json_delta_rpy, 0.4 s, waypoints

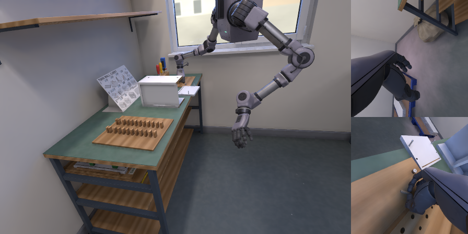R 330 -563 813, 7 -22 -97, -3 97 -22, 0, tips 16 41 108, 22 58 109, 5 43 73, -11 40 65, -27 38 59. L 108 502 816, -31 47 -83, -88 -48 6, 65, tips 15 -6 124, 24 -87 125, 5 -87 125, -14 -86 122, -36 -87 109. Base. Camera 439 1276 1417, 0 -88 -47, -99 6 -11

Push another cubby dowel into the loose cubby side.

{"right": {"position": {"x": -0.1, "y": -3.1, "z": -3.3}, "rotation": {"roll": -0.7, "pitch": -0.2, "yaw": -0.1}, "thumb": {"thumb_x": 0.8, "thumb_y": 6.5, "thumb_z": -3.9}, "index": {"index_x": -1.0, "index_y": -8.5, "index_z": -3.5}, "middle": {"middle_x": 0.0, "middle_y": 0.0, "middle_z": -4.2}, "ring": {"ring_x": 0.0, "ring_y": 0.0, "ring_z": -4.1}, "little": {"little_x": 0.0, "little_y": 0.0, "little_z": -4.1}}, "left": {"position": {"x": 0.0, "y": -0.5, "z": -0.1}, "thumb": {"thumb_x": 0.1, "thumb_y": -0.1, "thumb_z": 0.0}, "index": {"index_x": -0.1, "index_y": -0.2, "index_z": 0.0}, "middle": {"middle_x": 0.0, "middle_y": 0.2, "middle_z": 0.0}, "ring": {"ring_x": -0.1, "ring_y": -0.2, "ring_z": 0.2}, "little": {"little_x": -0.5, "little_y": 0.0, "little_z": -0.5}}, "base": {"forward": 0.0, "left": -0.1, "turn_left": 0.0}}
